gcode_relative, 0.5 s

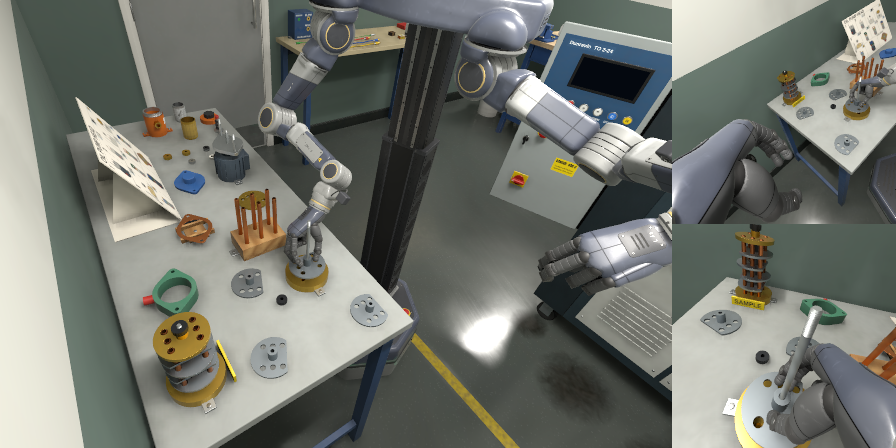R 423 0 889, 22 37 -90, 86 -51 0, 30, tips 15 24 124, 24 69 125, 6 69 125, -10 41 62, -22 40 56. L 422 501 1213, -22 -26 -94, -77 64 0, 36, tips 15 -21 124, 23 -73 126, 6 -72 126, -10 -40 66, -21 -39 60. Base. Camera 958 414 1613, -64 -40 -66, -59 81 8

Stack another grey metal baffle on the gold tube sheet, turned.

T1 G91 G1 X0.8 Y-20.1 Z53.5 A0.0 B0.0 C5.0 S36.1
T1 M100 (thumb) -0.2 -3.6 0.0
T1 M100 (index) 0.0 2.9 0.0
T1 M100 (middle) 0.0 2.9 0.0
T1 M100 (ring) 0.0 -0.4 4.4
T1 M100 (little) 0.9 -0.4 2.3
T2 G91 G1 X0.0 Y0.0 Z0.0 A0.0 B0.0 C0.0 S35.9
